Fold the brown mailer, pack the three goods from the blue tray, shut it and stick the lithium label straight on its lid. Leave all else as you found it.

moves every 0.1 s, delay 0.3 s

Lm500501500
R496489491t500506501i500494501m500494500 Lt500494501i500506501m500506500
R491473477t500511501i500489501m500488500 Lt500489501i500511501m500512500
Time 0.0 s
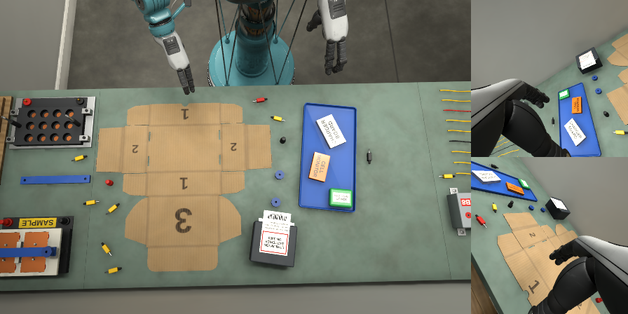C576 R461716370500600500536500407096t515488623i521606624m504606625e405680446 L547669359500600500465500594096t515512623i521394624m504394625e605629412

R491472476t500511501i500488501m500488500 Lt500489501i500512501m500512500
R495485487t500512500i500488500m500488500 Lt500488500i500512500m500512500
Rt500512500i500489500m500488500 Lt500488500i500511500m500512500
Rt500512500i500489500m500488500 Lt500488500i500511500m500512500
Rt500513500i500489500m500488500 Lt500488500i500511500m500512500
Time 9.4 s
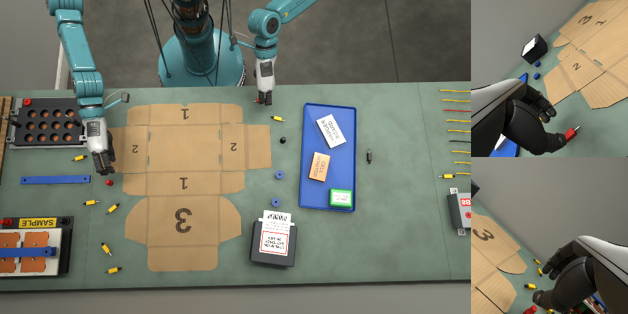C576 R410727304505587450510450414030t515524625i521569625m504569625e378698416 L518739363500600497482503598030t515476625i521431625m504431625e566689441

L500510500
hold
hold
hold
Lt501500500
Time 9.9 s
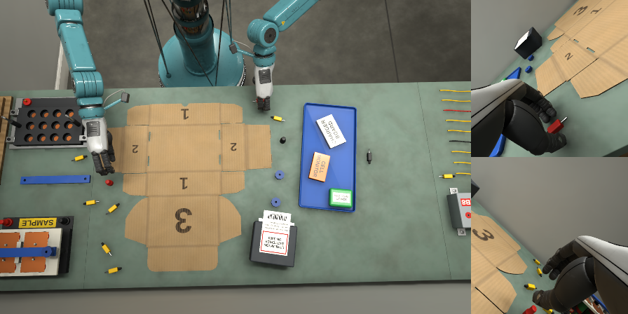C576 R410727304505587450510450414030t515524625i521569625m504569625e378697416 L518748363500600497482503598030t515476625i521431625m504431625e564691442

hold
Lt501494500i500505500m500505500
Lt501495500
Lt501495500i500505500m500505500
Lt501493500i500505500m500505500
L501504499i500505500m500505500
Lt501493499i500505500m500505500
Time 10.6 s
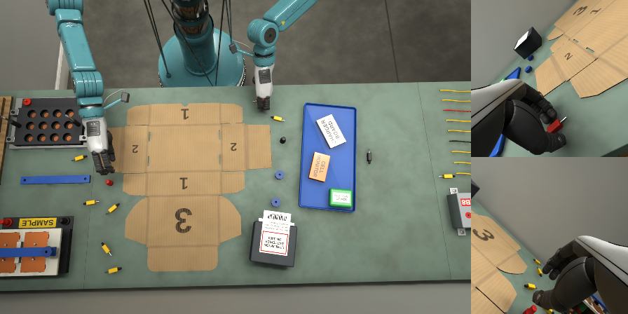C576 R410727304505587450510450414030t515524625i521569625m504569625e378698416 L518748363500600497482503598025t515475625i521434625m504434625e564691442

Lt501491499i500505500m500505500
Lt500492499i500505500m500505500
Li500505500m500505500
Lt500493499i500506500m500505500
Lt500497499i500502499m500501499
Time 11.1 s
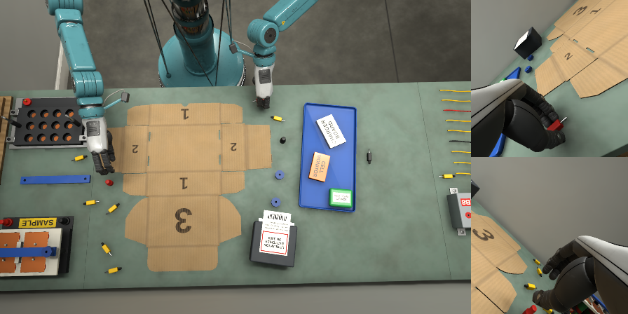C576 R410727304505587450510450414030t515524625i521569625m504569625e378698416 L518748363500600497482503598015t515471625i521441625m504441625e564691442

Lt501492498i500503498m500501499
Lt501487496i499505497m500502498
Lt501485495i499507497m500503498
Lt501486496
Lm500504498
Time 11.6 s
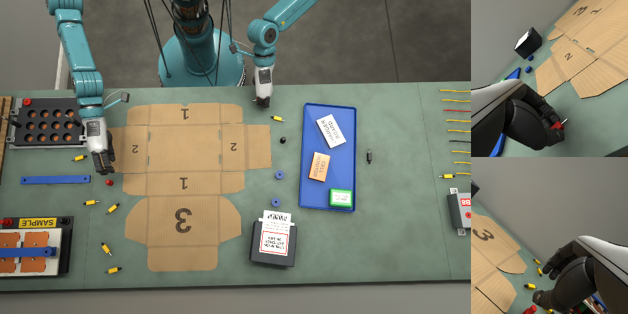C576 R410727304505587450510450414030t515524625i521569625m504569625e378698416 L518748363500600497482503598009t515469625i521445625m504445625e564691442

hold
hold
L501500500
L501494500
L506490500
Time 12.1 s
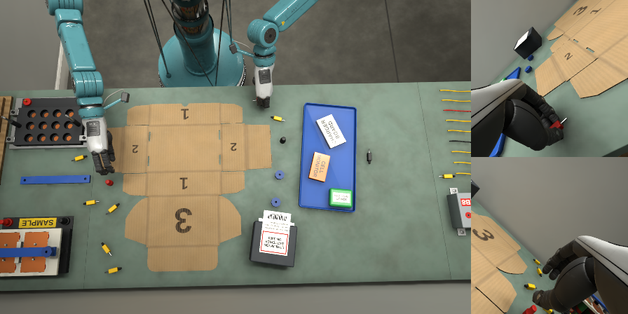C576 R410727304505587450510450414030t515524625i521569625m504569625e378698416 L518749363500600497482503598007t515467624i521445625m504445625e564691442

L513489500
L521493501
L527497501
L531500501
L532501501
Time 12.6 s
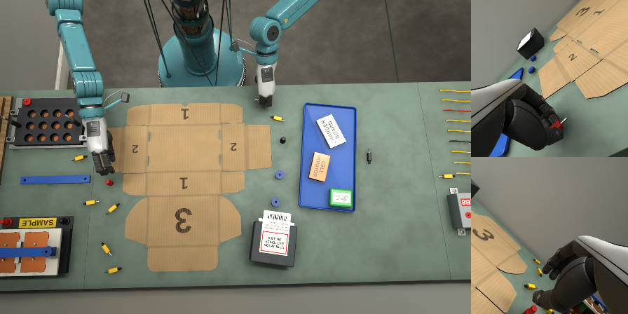C576 R410727304505587450510450414030t515524625i521569625m504569625e378698416 L521746363500600497482503598007t515467624i521445625m504445625e566689443

L526502500
L516506500
L507509500
L502510500
L500509500
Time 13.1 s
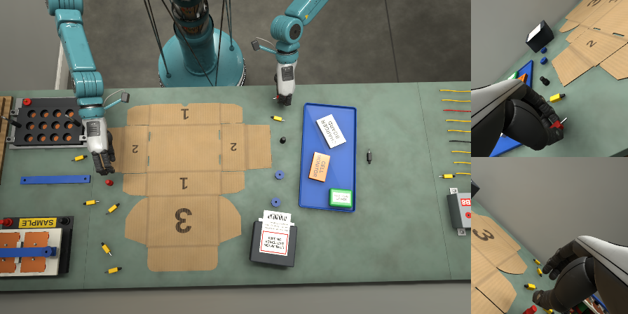C576 R410727304505587450510450414030t515524625i521569625m504569625e378698416 L536746364500600497482503598007t515467624i521445625m504445625e574682448

hold
hold
hold
Lt501494499i500504499m500502500
Lt501500500i500500501m500501500
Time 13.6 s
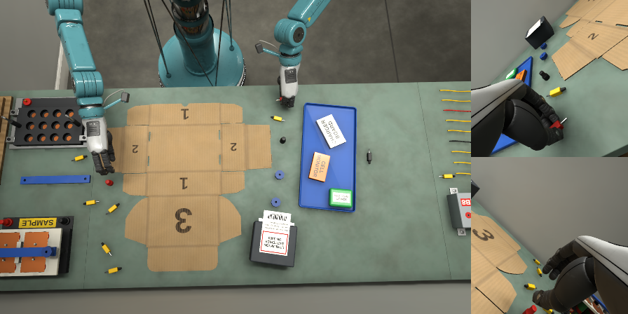C576 R410727304505587450510450414030t515524625i521569625m504569625e378697416 L537749363500600497482503598007t514467624i521445625m504445625e573683448

Lt500501500i500499500m500499500
Lt500502499i500499499m500498499
Lt500502500i500498499m500498499
Lt500503500i500497500m500497500
Lt500510500i500489500m500490500
Lt501513500i500489500m500489500
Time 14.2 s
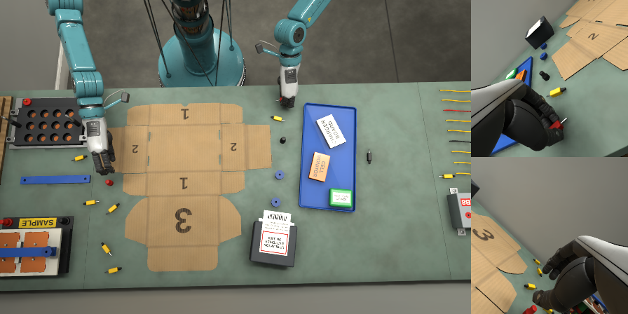C576 R410727304505587450510450414030t515524625i521569625m504569625e378698416 L537749363500600497482503598010t514468624i521443626m504443625e573683448

Lt501514501i500492500
Lt501511501
Lt500509501
Lt500507501
L500499502
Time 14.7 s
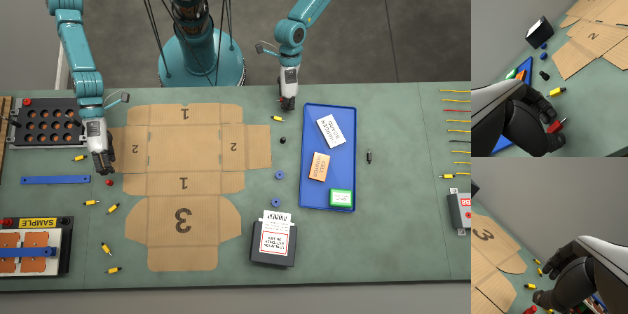C576 R410727304505587450510450414030t515524625i521569625m504569625e378698416 L537749363500600497482503598029t515476623i521432625m504432625e573683448

L500492502t500504501
L499480500e507490497
L498467497t500494500e509485495
L495466490498501499500t500492500
L489473479494502499500
